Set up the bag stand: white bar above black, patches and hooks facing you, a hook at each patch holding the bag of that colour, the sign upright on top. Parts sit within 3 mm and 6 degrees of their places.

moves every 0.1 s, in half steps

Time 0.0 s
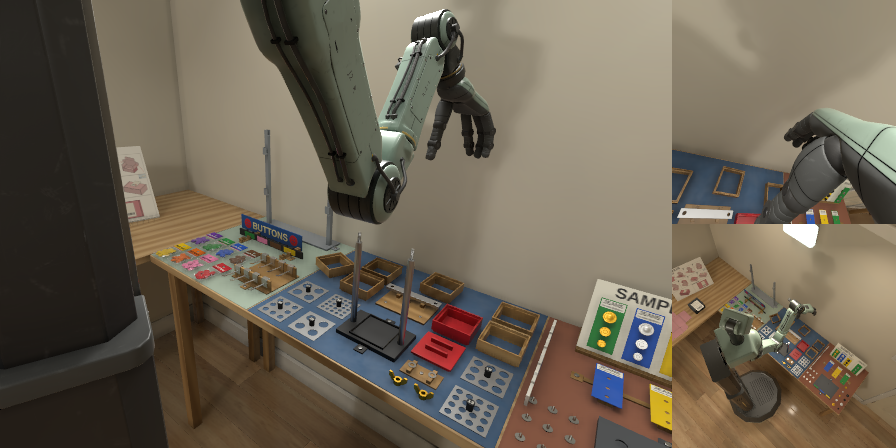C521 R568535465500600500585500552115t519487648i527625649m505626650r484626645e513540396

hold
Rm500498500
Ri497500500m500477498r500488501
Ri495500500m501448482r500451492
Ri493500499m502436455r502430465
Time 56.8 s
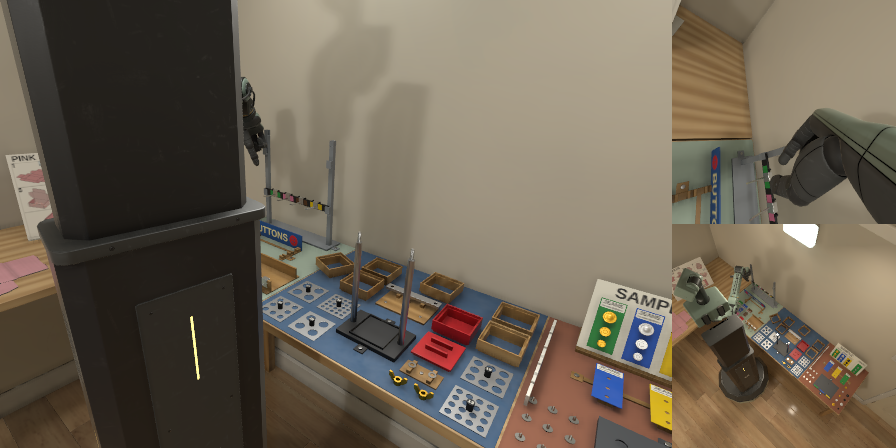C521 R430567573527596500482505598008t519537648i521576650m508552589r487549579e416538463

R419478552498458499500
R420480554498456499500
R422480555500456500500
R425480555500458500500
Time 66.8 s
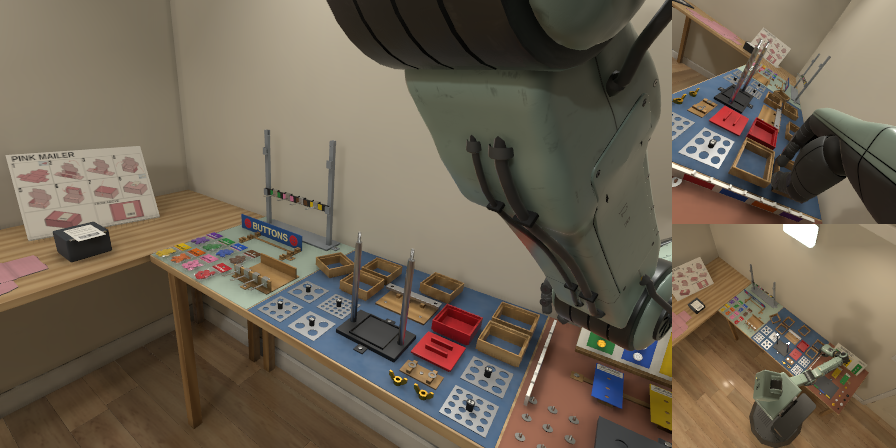C521 R617605411483598512433480571002t520541648i522571650m508552590r487548580e579552339

R500540500e500542500
R500540500e500542500
R500540500e500542500
R500536500e500542500
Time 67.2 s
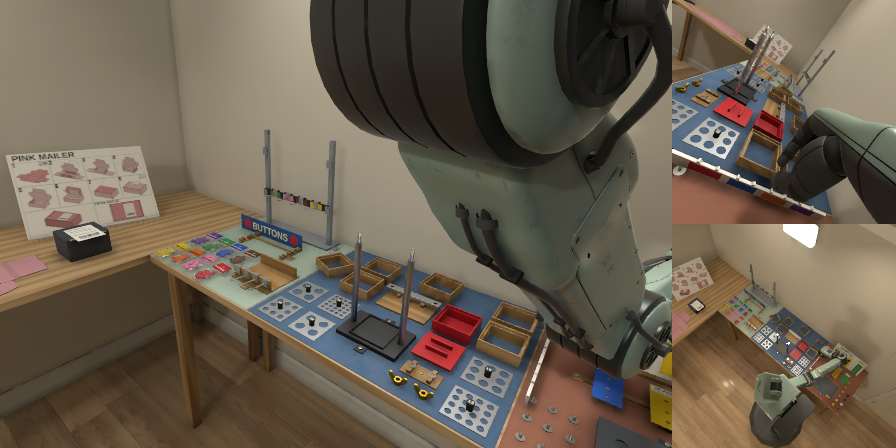C521 R617614411483598512433480571002t520541648i522571650m508552590r487548580e579561339

R500528500e498542499
R498518499e498530499
R498510499
R500502500
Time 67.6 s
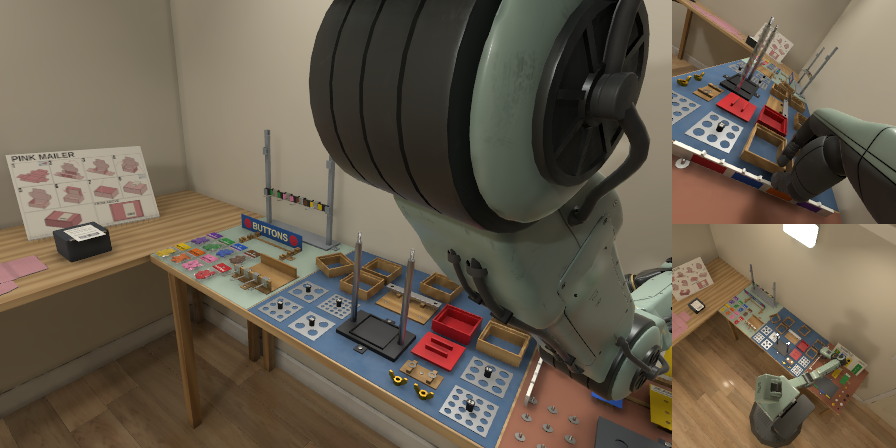C521 R617619411483598512433480571002t520541648i522571650m508552590r487548580e579568339

hold
hold
R500514500500502500500
R499528502
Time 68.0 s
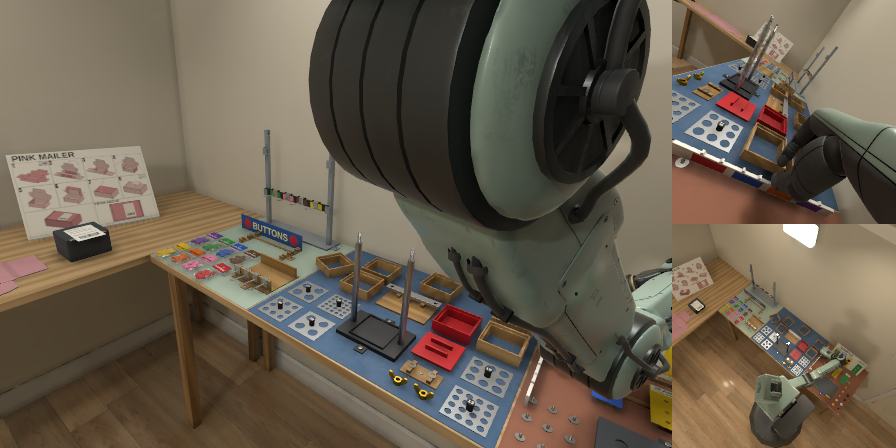C521 R617620411483598512433480572002t520541648i522571650m508552590r487548580e579567339

R499540502500504500500
R501546503
R500542500
R500528500
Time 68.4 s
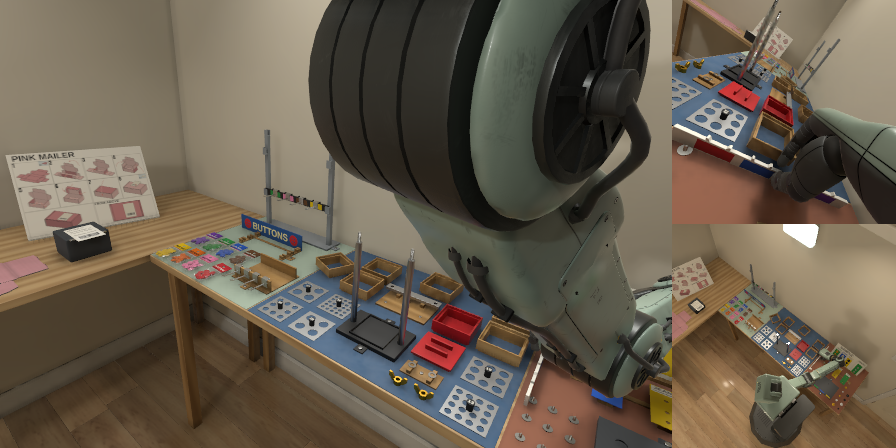C521 R617629412483598512435480573002t520541648i522571650m508552590r487548580e579567339

R498514499
hold
R500500500
hold
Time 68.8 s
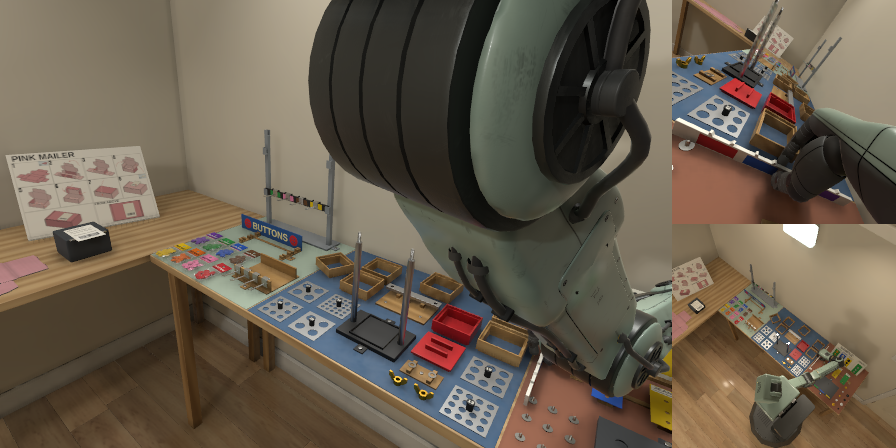C521 R617631412484598513435480573002t520541648i522571650m508552590r487548580e579567339

hold
hold
hold
Rt500502500i500499500
Rt500505500i500496500
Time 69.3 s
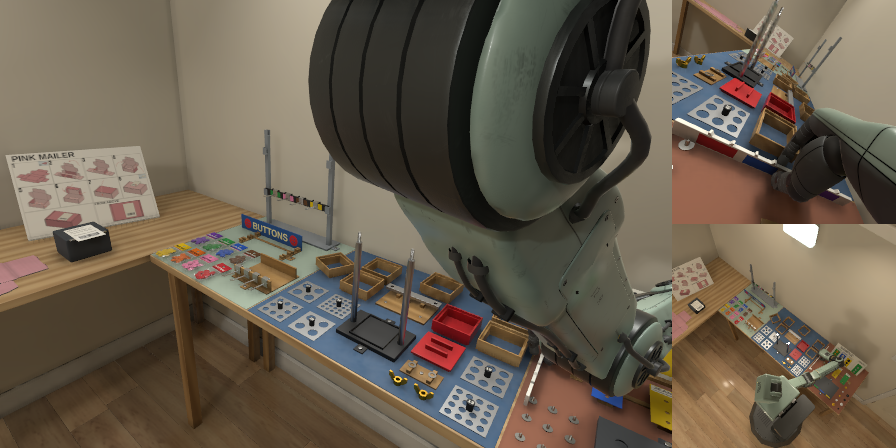C521 R617631412484598513435480573002t520541649i522571650m508552590r487548580e579567339

hold
Rt500504500i500496500
Rt500501500i500499500
Rt500507498i501493498m500500498r500500498
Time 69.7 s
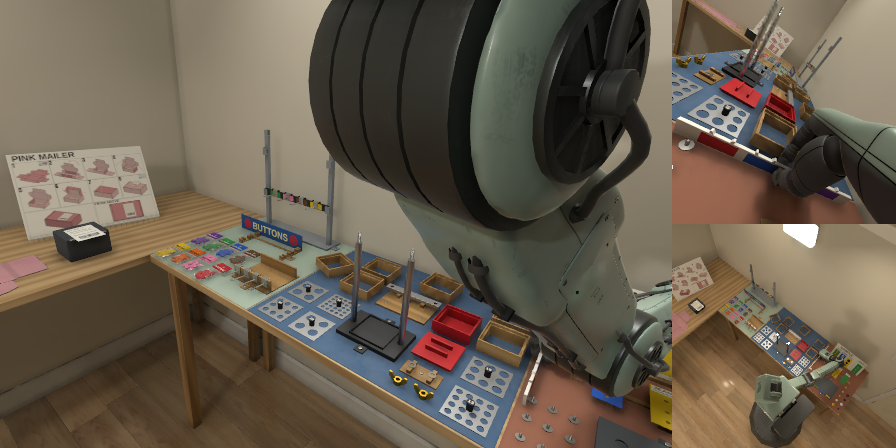C521 R617631412484598513435480573000t520545649i522568650m508552590r487548580e579567339

Rt501514495i502486495m500499496r500500496
Rt502518493i503483493
R500496500m500500496r500500496
R500478500500502500500t502518494i503483493m500500496r500500497
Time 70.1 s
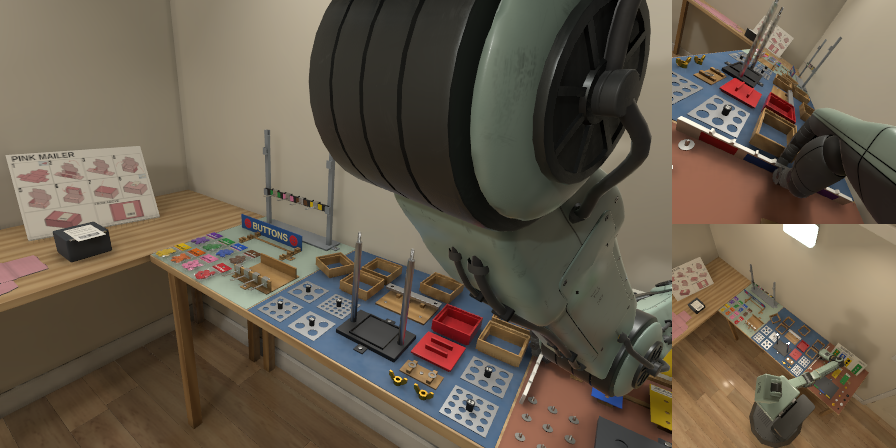C521 R617631412484598512435480573000t519547648i522566650m508552586r487548576e579567339

R499458502500504500500m500500496r500500497
R496442507502510501500m500500496r500500497
R493430512504518500500m500500496r500501497
R489424519504526500500
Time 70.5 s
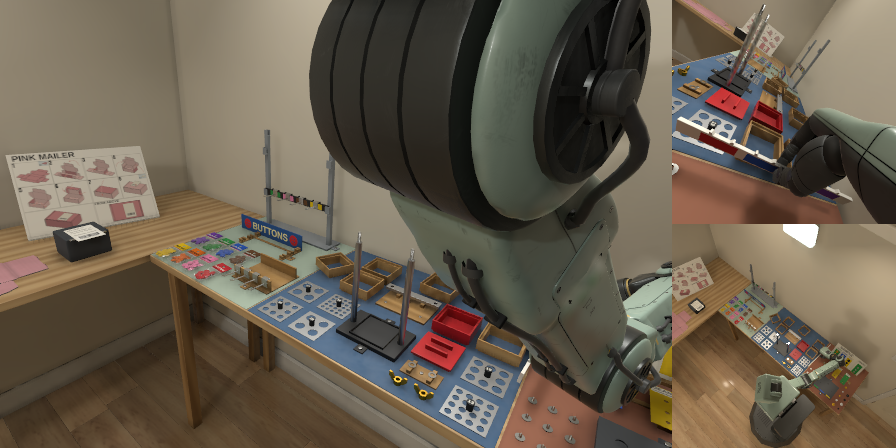C521 R617621413485598514439479577000t519547648i522566650m508552581r487549572e575572337

R486422529504530500500m500500497r500501497
R483418536506534501500
R478414540506540501500m500501498r500501498
R474412543506544501500
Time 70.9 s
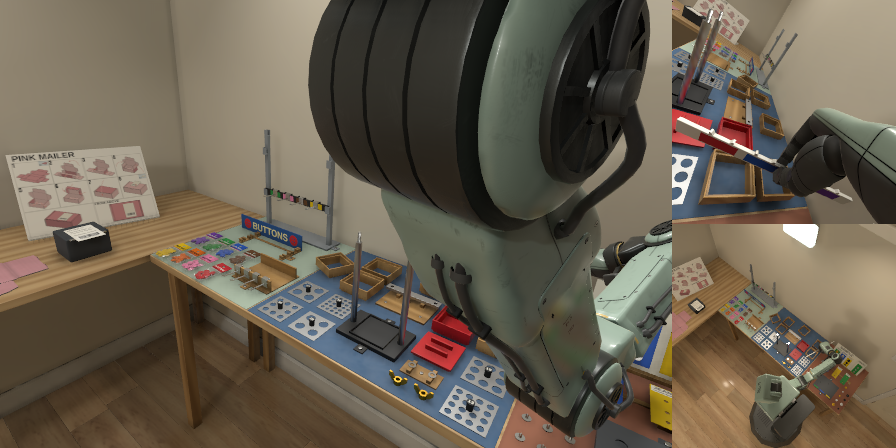C521 R614603420489597521460476589000t519547648i522566650m508552578r487550569e568578335

R472412544508544502500m500502498r500502499
R471410541509546500500
R472412535507546499500
R471410532507546499500
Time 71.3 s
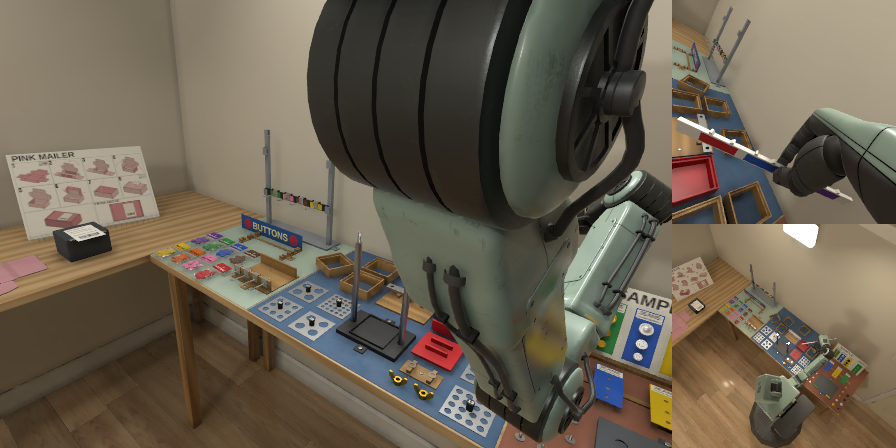C521 R607580431500596529497471596000t519547648i522566650m508554576r487552568e560582337

R470410527509546500500
R471408520509546500500
R471408516506546501500
R470406513506546501500
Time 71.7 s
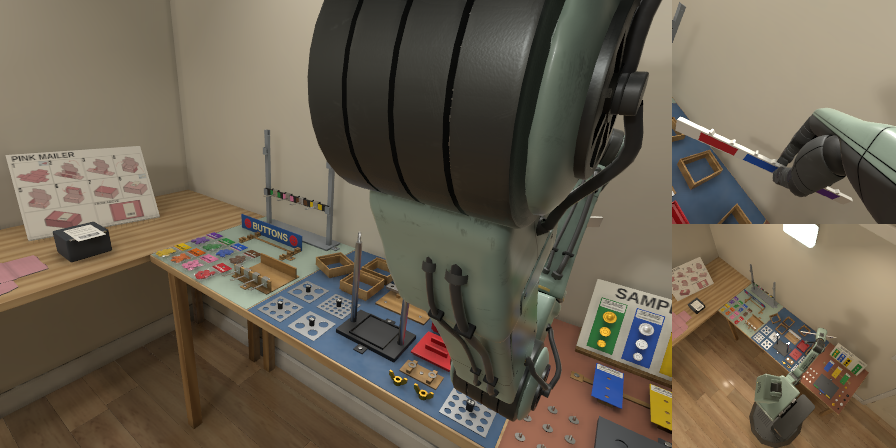C521 R601560436510594533531465589000t519547648i522566650m508554575r487552568e554581345

R472408510507544499500
R477420505505540498500
R484442505503530499500
R491466504502518501500
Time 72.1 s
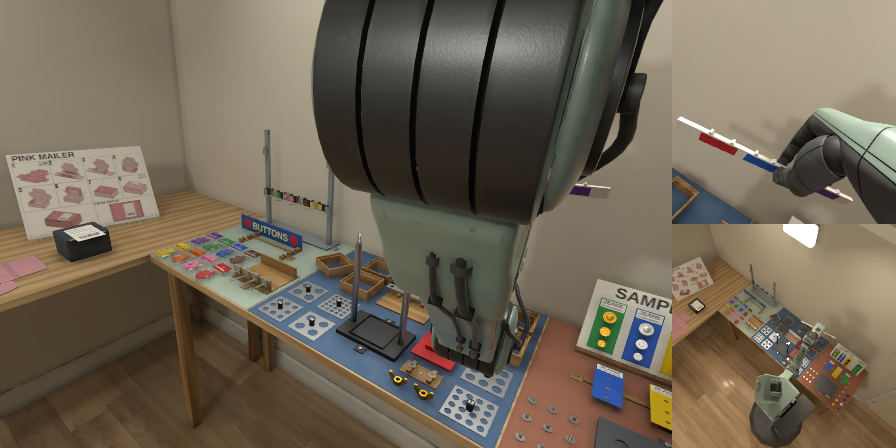C521 R596542437520592533555461574000t519547648i522566650m508554575r487552568e550576356

R496486503500508500500
hold
hold
Rt503518493
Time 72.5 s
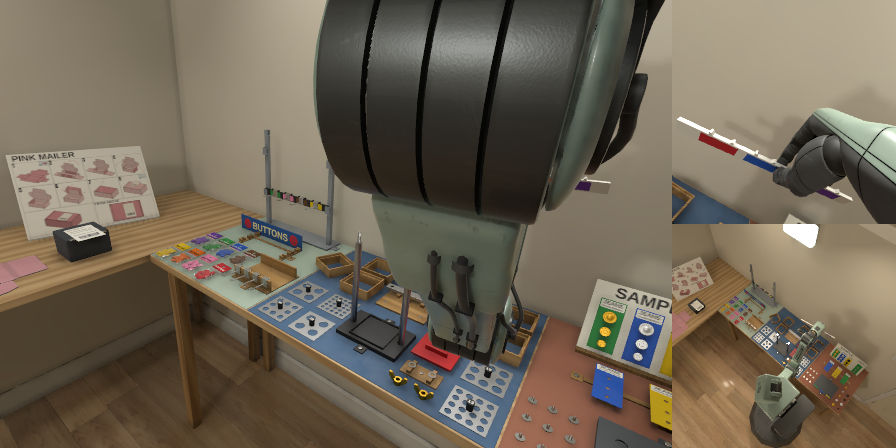C521 R596540437522592533558461572000t519547648i522566650m508554575r487552568e549575358

B502500501
B506500501
B510500502
B515500502
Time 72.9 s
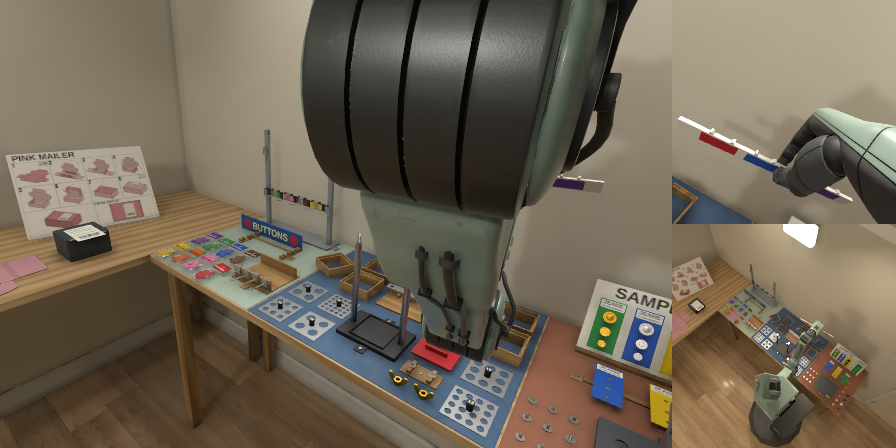C521 R593540440521592533558461572000t519547648i522566650m508554575r487552568e547575359

B520500503
B524500504
B528500504
B532500505
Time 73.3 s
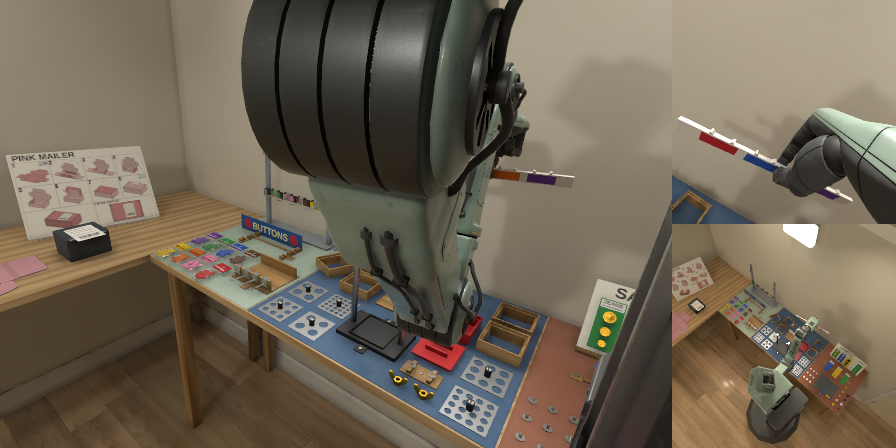C521 R583540448521592533557461573000t519547648i522566650m508554575r487552568e539575367

B536500506
B540500506
B544500507
B547500508
